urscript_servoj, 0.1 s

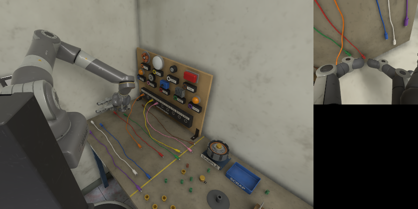R joints -21 77 -59 115 -42 -93 12, 550 -134 119, 32 33 -89, -17 94 29, 6, tips 0 -16 158, 30 125 156, 0 13 160, -30 121 160. Torso joints 932. Base. Camera -367 -329 798, 82 -6 -58, -7 -100 0
servoj([-0.3613, 1.3499, -1.0245, 2.0099, -0.7403, -1.6243, 0.2137])
rq_move(245)
set_thumb([0.000, -0.016, 0.158])
set_index([0.030, 0.125, 0.156])
set_middle([0.000, 0.013, 0.160])
set_ring([-0.030, 0.121, 0.160])
set_torso([0.932])
set_base([0.000, 0.000, 0.0000])

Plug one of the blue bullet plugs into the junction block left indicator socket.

servoj([-0.4354, 1.3663, -1.0284, 2.0496, -0.7088, -1.6367, 0.0892])
set_middle([0.000, 0.014, 0.160])
set_ring([-0.030, 0.125, 0.156])
set_base([0.000, 0.000, -0.0001])
